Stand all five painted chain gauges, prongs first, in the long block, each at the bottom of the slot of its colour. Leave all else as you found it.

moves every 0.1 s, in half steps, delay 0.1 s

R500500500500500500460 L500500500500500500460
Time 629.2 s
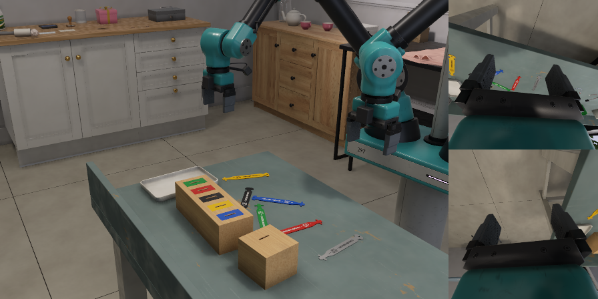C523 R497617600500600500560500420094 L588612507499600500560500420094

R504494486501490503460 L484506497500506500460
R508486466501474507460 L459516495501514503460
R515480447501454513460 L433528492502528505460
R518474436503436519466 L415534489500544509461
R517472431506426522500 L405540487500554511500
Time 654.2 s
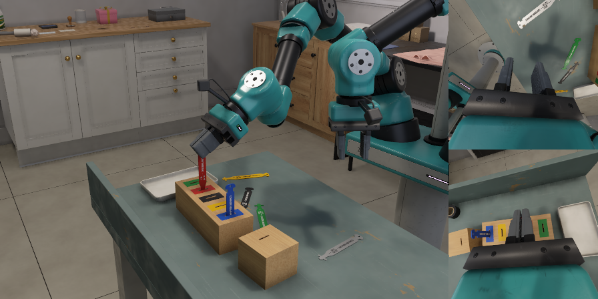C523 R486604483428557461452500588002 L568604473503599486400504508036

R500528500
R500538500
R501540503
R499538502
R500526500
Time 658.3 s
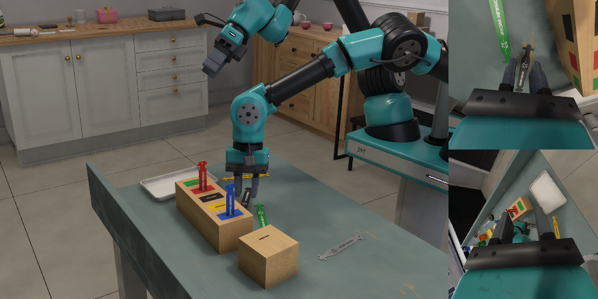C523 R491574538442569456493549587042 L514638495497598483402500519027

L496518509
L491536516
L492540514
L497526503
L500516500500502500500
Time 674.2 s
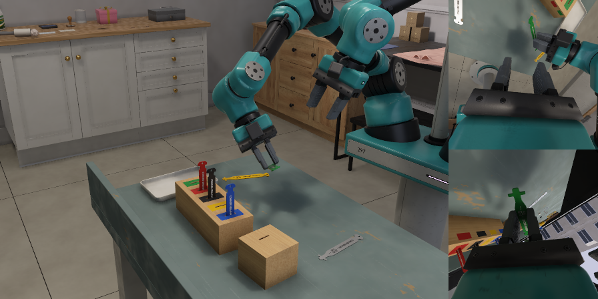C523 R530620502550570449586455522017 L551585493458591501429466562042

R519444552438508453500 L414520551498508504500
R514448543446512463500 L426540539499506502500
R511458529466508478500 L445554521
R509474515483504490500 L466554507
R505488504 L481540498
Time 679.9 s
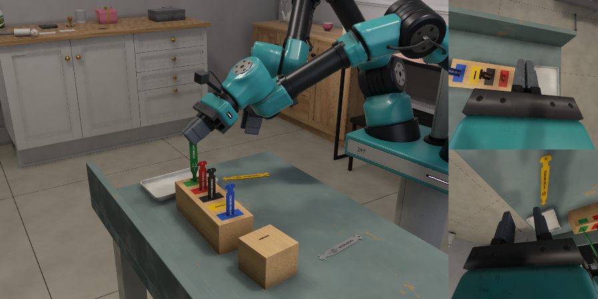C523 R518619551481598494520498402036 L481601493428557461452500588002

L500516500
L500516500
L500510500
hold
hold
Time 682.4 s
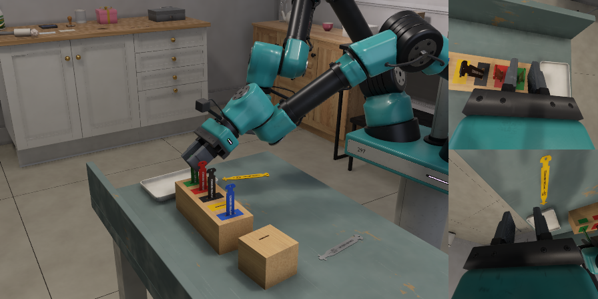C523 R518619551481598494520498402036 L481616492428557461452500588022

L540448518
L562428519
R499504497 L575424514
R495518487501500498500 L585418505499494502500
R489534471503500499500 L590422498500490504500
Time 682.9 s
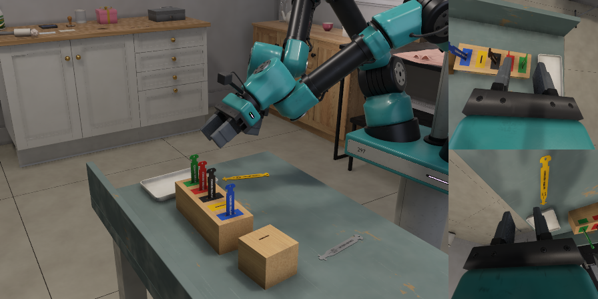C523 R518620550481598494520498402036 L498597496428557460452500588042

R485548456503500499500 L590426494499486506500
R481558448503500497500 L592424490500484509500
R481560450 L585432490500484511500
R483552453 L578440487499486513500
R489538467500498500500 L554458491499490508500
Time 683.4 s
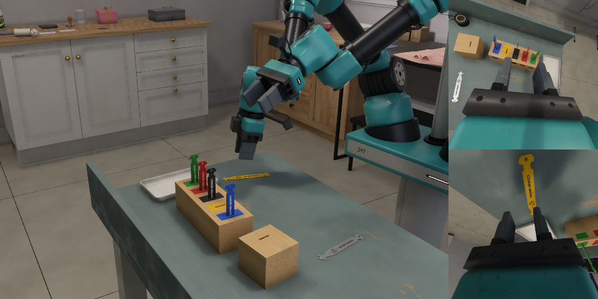C523 R514634539483598496520500402036 L520580495429551451442496581042

R494522480 L531476494500494504500
R497508492500500500500 L513490499
R499502497
hold
hold
R494518499
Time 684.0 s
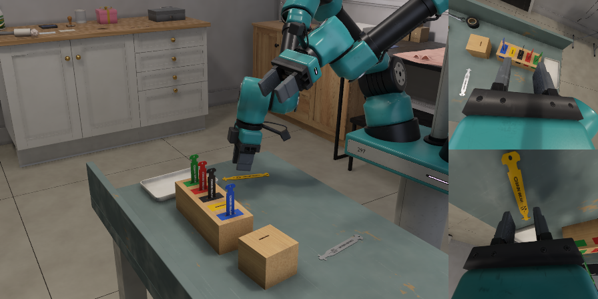C523 R512638535483599497521500402036 L526575494429548449439494579042

R488534497500498500500 L500500500
R491538496
R496530498
R500518500
hold
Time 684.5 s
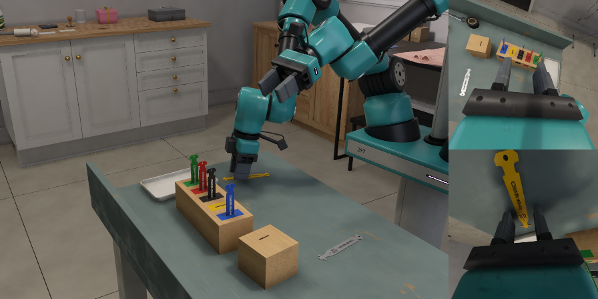C523 R511645534483599497522500402036 L526575494429548449439494579042

hold
R500504500500500500464
hold
hold
hold
hold
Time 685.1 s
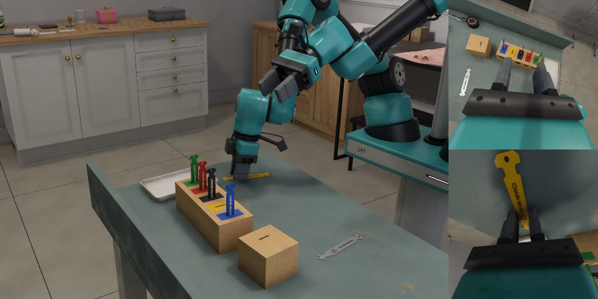C523 R511645534483599497522500402018 L526575494429548449439494579042

hold
R500498500
R500488500
R501468498497504501500
R501446492494508499500
R504440486488520488500
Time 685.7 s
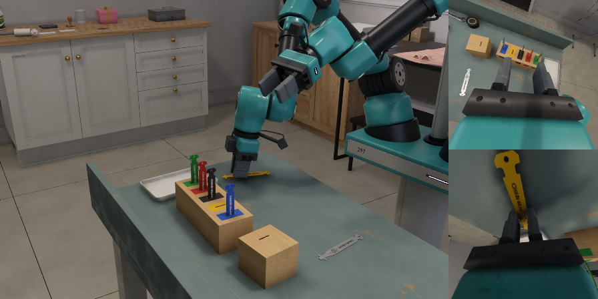C523 R511641534483598495520499402017 L526575494429548449439494579042

R508450482482538472500
R512464479479550458500
R513472475474552449500
R514474473470552443500
R514474473467548437500
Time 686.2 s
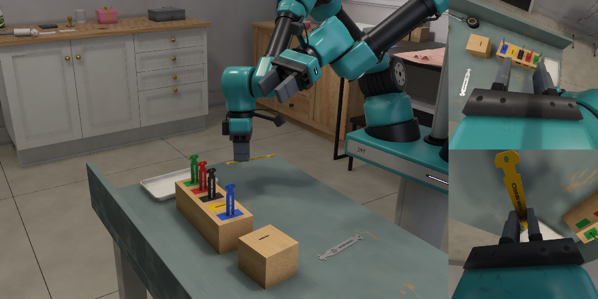C523 R513630529507598481483482403017 L526575494429548449439494579042

R512476473463544435500 L501504507
R512474473461540435500 L505516533500504496500
R511472474460538432500 L507528562500510491500
R511472476456536430500 L510538585500514489500
R511470476455532434500 L507550593501516487500
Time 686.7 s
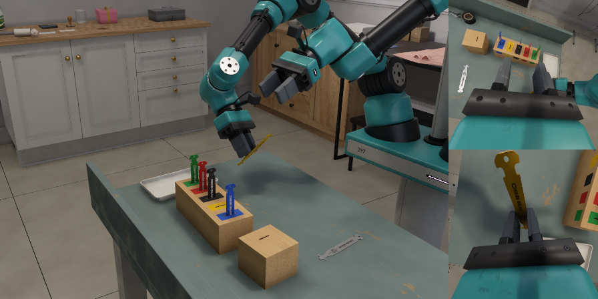C523 R517622521543569442434480428017 L527578501429550451442496581042

R511468481457528439500 L492558582501514487500
R510472487464524447500 L476562555502510490500
R509480495476516465500 L462554516
R508486501489506484500 L458540486501502498500
R505492502496502494500 L467528481
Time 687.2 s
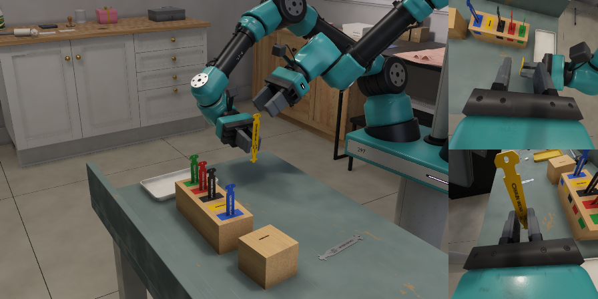C523 R520614517548519415413499451017 L522594517429557459450500587042

R504498502499500497500 L482516487
L493506495
hold
hold
hold
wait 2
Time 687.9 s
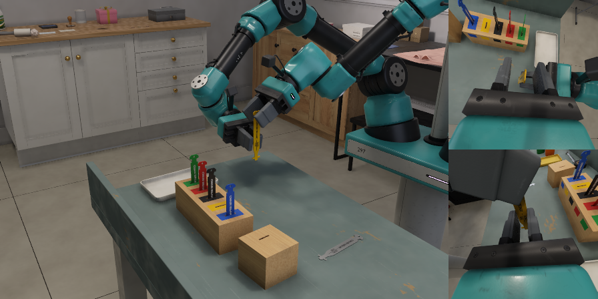C523 R521614517549517414413500451017 L518597515429558460450500587042

L499500502500502500460
L500502504502502501460
L500502504502500501461
hold
L500500500
hold
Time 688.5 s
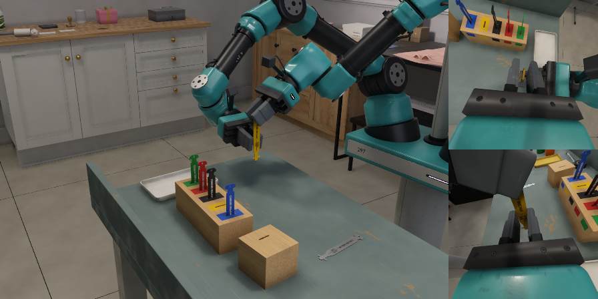C523 R521614517549517414413500451017 L518597515429558460451499587012

hold
R500500500500500500519
hold
hold
hold
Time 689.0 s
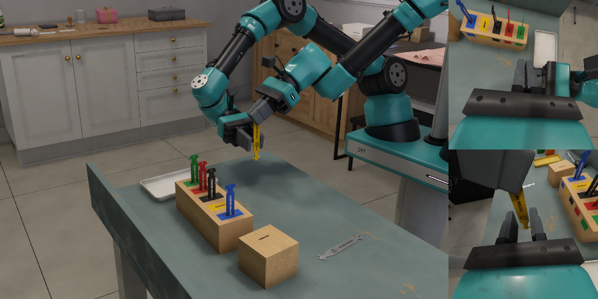C523 R521614517549517414413500450034 L518597515429558461451499587002

R496502505
R483504528501506498500
R468506553502510496500 L497500497
R454502569503512497500 L487496475499498502500
R451498570503514499500 L476494446500496500500
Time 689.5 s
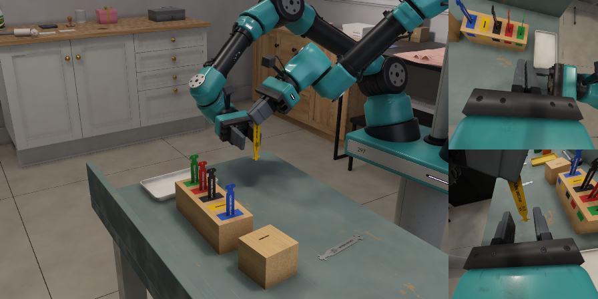C523 R517614523546517413411502454036 L518597515428558461451499587002

R460496556500512500500 L466490419499496497500
R476498535500506500500 L459490405500498496500
R489498515 L456490402
L455488399499502497500
L455492399
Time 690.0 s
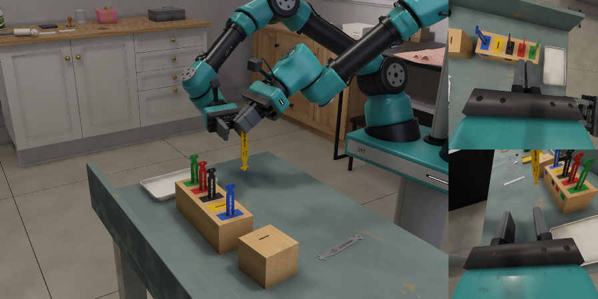C523 R508614536538518409408502461036 L508595494431559459449500586002

L454494401499504502500
L457502409500504504500
L462512418498504504500
L477520448
L487522475500500500500
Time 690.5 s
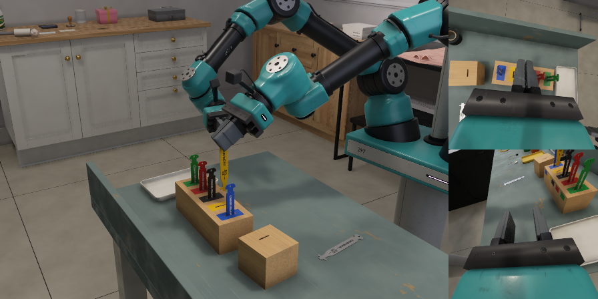C523 R508614535539518410408503461036 L497595468429559461452500588002

L495512491
hold
hold
hold
hold
hold
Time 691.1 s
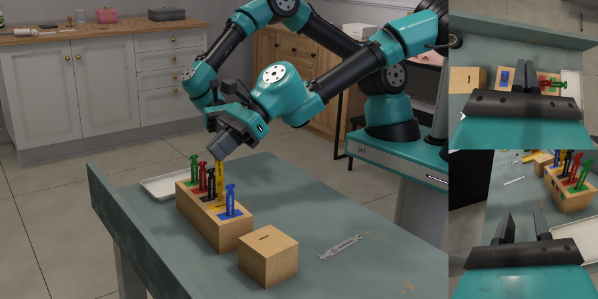C523 R508614535539518410408503461036 L495598465429559461452500588002

hold
L501508503
L501514503
L500514500499500502500
L500510500
L500512500
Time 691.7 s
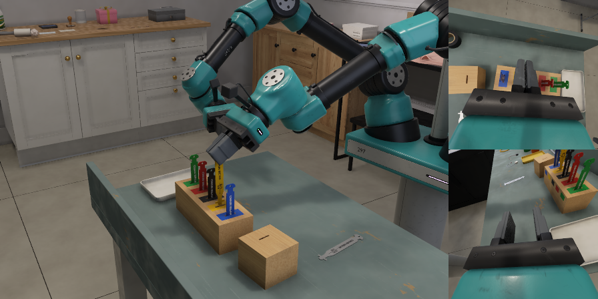C523 R508614535539518410408503461036 L495600465428558461452500588002

L500514500
L500518500
L500514500
L500510500
hold
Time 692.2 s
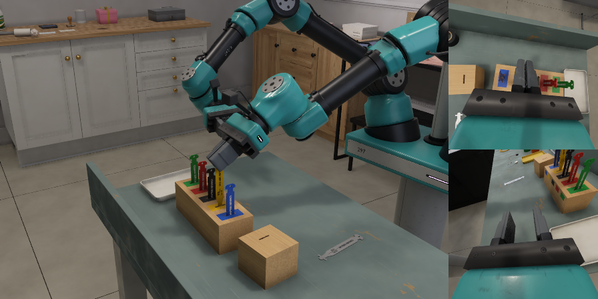C523 R508614535539518410408503461036 L495604465428558461452500588002

hold
hold
L500514500
L500528500
L500538500
L500538500
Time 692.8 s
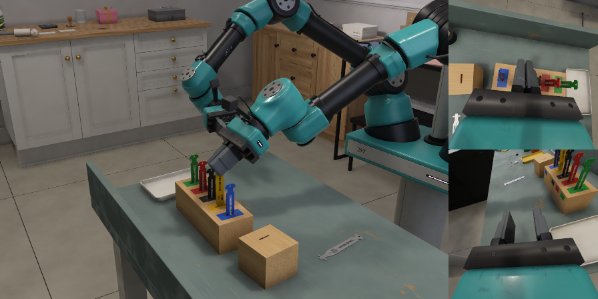C523 R508614535539518410408503461036 L495607465428558461452500588002

L500536500
L500528500
L500520500
L500514500
L500510500
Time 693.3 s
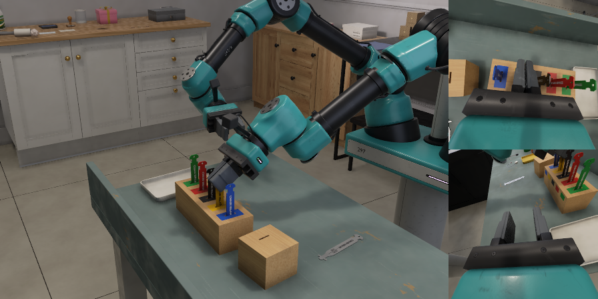C523 R508614535539518410408503461036 L495615465428558461452500588002

hold
hold
L500504500501500498520
L500500500
hold
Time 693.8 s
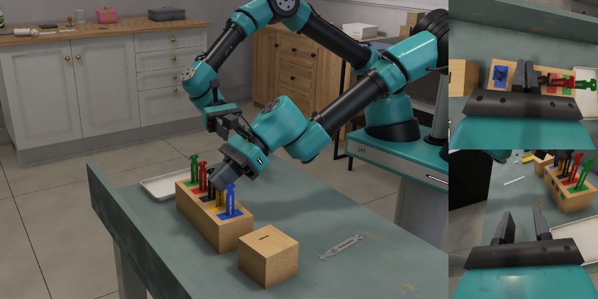C523 R508614535539518410408503461036 L496616465428558461452500588010

hold
hold
hold
hold
hold
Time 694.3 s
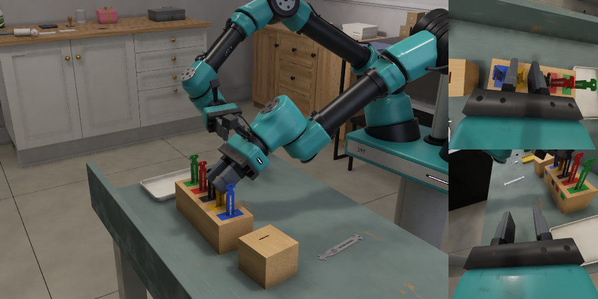C523 R508614535539518410408503461036 L496615465429558461452500588022

L523486512
L546468525
L559448530
L560442533
L557430530
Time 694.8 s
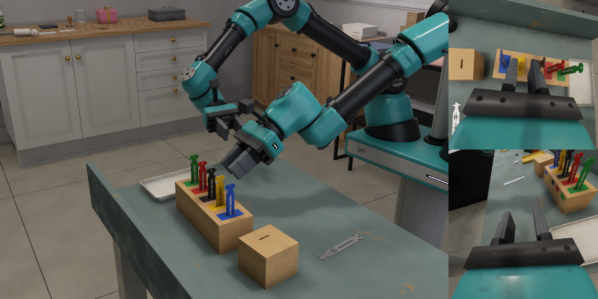C523 R508614535539518410408503461036 L507606471428558461452500588022

L548428526
L534438517
L521456512
L512474507
hold
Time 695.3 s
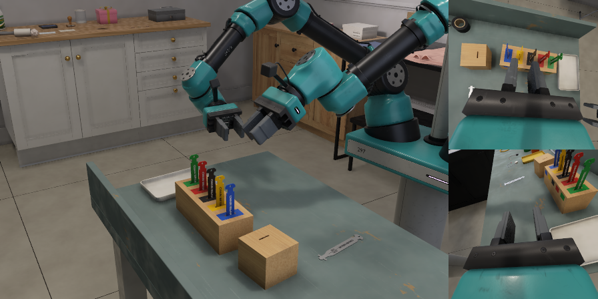C523 R508614535539518410408503461036 L515591476428558461452500588022

hold
hold
hold
hold
hold
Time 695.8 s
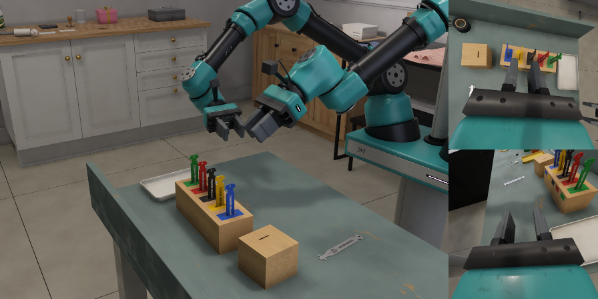C523 R508614535539518410408503461036 L515591476429558461452500588022

hold
hold
hold
hold
hold
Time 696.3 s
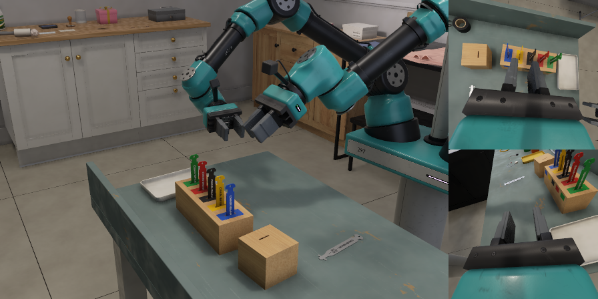C523 R508614535539518410408503461036 L515591476429558461452500588022

done
